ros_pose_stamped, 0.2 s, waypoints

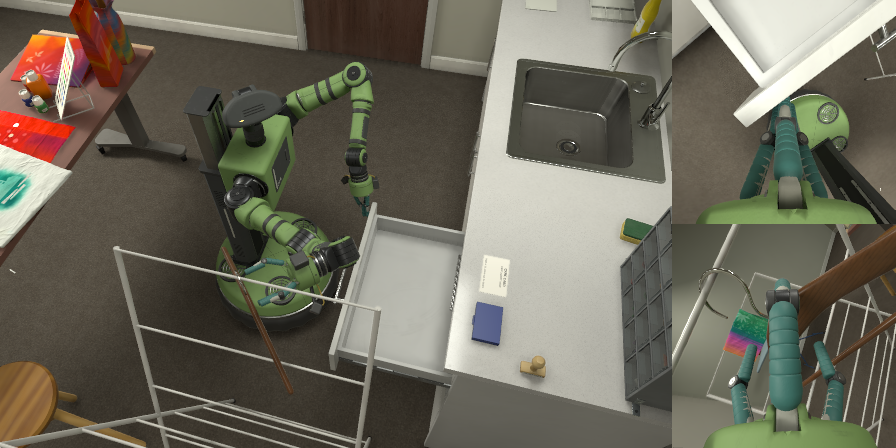R 313 -621 573, -74 -68 0, -59 64 -50, 90. L 430 3 83, 25 -33 -91, -15 -94 30, 2. Camera 671 -1089 1638, -18 54 -82, 96 26 -4
right_pose: {position: {x: 0.3132, y: -0.6207, z: 0.5729}, orientation: {x: 0.077, y: -0.703, z: 0.419, w: 0.569}}
right_gripper: {position: 0.0900}
left_pose: {position: {x: 0.4299, y: 0.0030, z: 0.0828}, orientation: {x: 0.976, y: -0.055, z: 0.136, w: 0.162}}
left_gripper: {position: 0.0019}

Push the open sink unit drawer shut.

right_pose: {position: {x: 0.3359, y: -0.5950, z: 0.5699}, orientation: {x: 0.086, y: -0.702, z: 0.427, w: 0.563}}
right_gripper: {position: 0.1020}
left_pose: {position: {x: 0.4870, y: 0.0012, z: 0.0817}, orientation: {x: 0.967, y: -0.014, z: 0.194, w: 0.165}}
left_gripper: {position: 0.0003}
